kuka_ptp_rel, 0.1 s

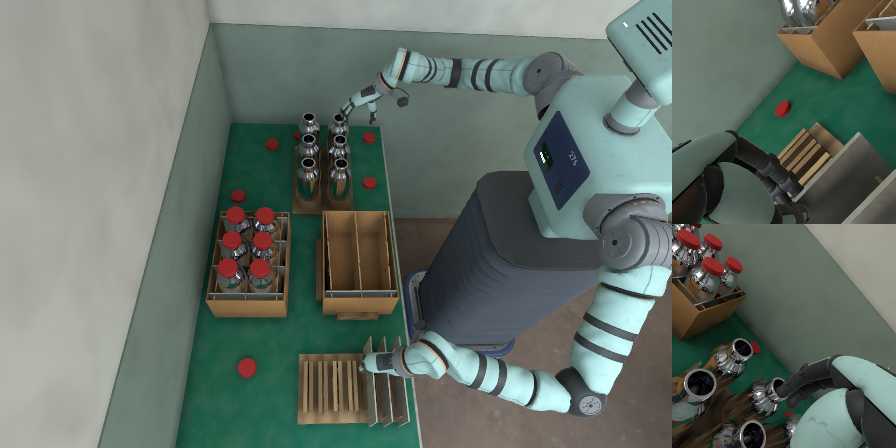R joints 34 51 -14 115 78 -111 73, 500 -285 311, 0 0 -100, 100 -1 0, 60, tips 13 3 105, 20 75 105, 5 76 105. L joints 14 48 -15 98 54 -69 42, 489 364 127, 1 0 -100, -100 1 -1, 0, tips 13 -32 104, 20 -45 105, 5 -44 106. Torso joints 305. Base. Camera 640 567 1086, -7 -54 -84, -100 3 6

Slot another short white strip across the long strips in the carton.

R: GRIP(60.1)
L: PTP_REL {A1 0.20, A2 0.39, A3 0.18, A4 0.51, A5 0.60, A6 -0.73, A7 0.43}
L: GRIP(0.5)
